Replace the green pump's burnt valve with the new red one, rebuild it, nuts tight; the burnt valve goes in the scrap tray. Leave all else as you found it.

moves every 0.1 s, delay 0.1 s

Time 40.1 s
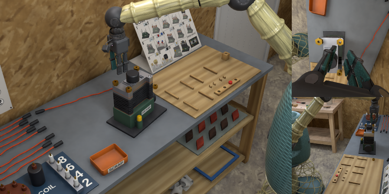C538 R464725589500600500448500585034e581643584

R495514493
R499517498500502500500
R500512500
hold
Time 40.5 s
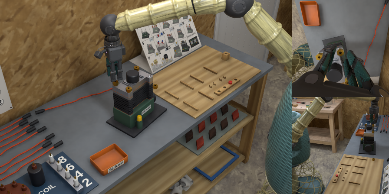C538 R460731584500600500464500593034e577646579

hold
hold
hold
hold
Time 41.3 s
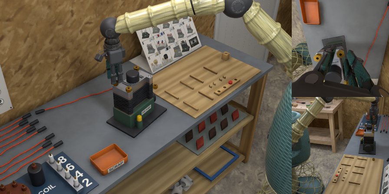C538 R460733584500600500459500591034e577647580

R500509499500499500500
R500504500500499500466
R500501500
hold
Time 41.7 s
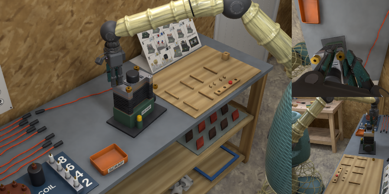C538 R460736584500600500458500591024e576648580

hold
R500500499500498500500
R500500499500485500500
R500500499500470500500
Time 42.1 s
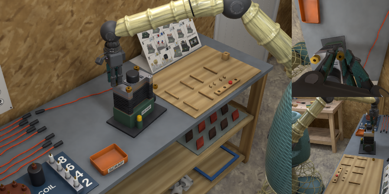C538 R460736584500600500454500589024e576648581

R500500499499457500500e502504524
R500501500499448500500
R500501500499445500500e501508531
R500501500499444500500
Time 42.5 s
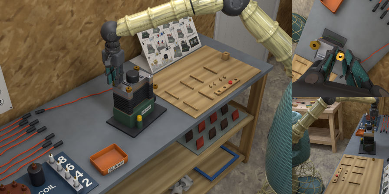C538 R460736584500600501408500540024e577649589

R500501500499444499500e500512529
R499501499500444499500
R499501499499443500500e499514526
R499501499499443500500
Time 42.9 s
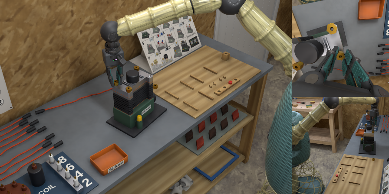C538 R460736584500600501410501457022e577653600

R499501499499444500500e499515524
R499501499499444500500
R499501499499444500500e498517521
R499501499499444500500
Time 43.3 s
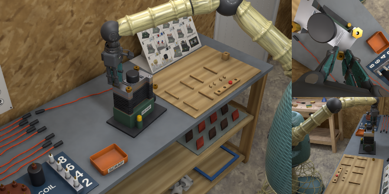C538 R460736584500600501473501404022e576659610

R499501499499445500500e497517518
R499501499499446500500
R499501499499446500500e497516516
R499502499499446500500
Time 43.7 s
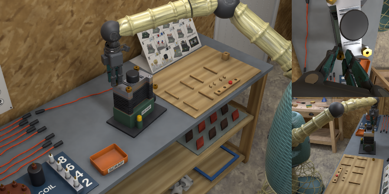C538 R460736584500600500553501415022e576666617

R499502499499446500500e497516513
R499502499500446500500
R499502499500446499500e496517511
R499502499500447499500
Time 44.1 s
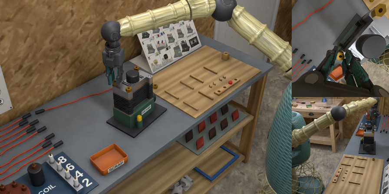C538 R460736584500600501598501481022e575672623

R499502499499447500500e497515510
R499502499499446500500
R499502499499447500500e497515508
R499502499499448500500
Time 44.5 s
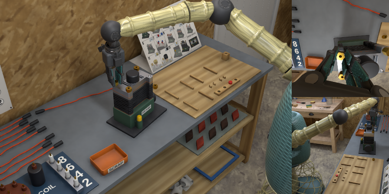C538 R460736584500600500581500558022e573678626

R499502499500449499500e497514506
R499502499500453500500
R499502499499459500500e497512506
R499502499499468500500
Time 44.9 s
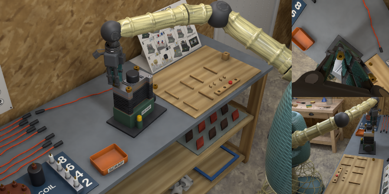C538 R460736584500600501522499598022e572683629

R499502499499478500512
R499502499500489500500
hold
hold
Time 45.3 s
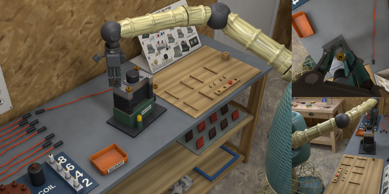C538 R460736584500600501494499600034e571685630

hold
hold
hold
R500500500500515500500
